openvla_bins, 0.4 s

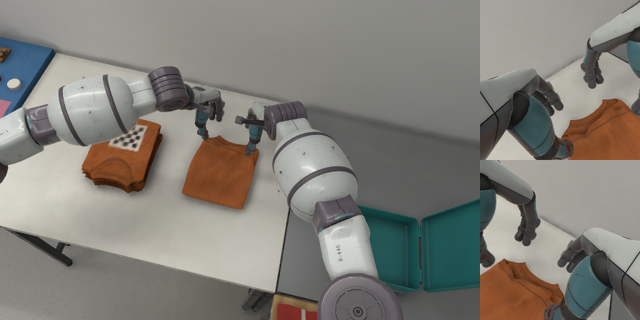R 31 -68 1057, -27 54 80, 8 -81 58, 76, tips 21 10 153, 30 106 155, 6 106 154. L -86 -103 1061, 7 63 77, -38 74 -56, 58, tips 21 -19 153, 30 -97 154, 5 -97 155. Base. Camera 986, 7 -47 -88

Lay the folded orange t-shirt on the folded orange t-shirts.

123 140 139 141 137 144 181 128 124 128 128 132 128 128 132 128 127 143 139 139 129 118 144 128 133 128 128 123 128 128 124 128 128 128 128
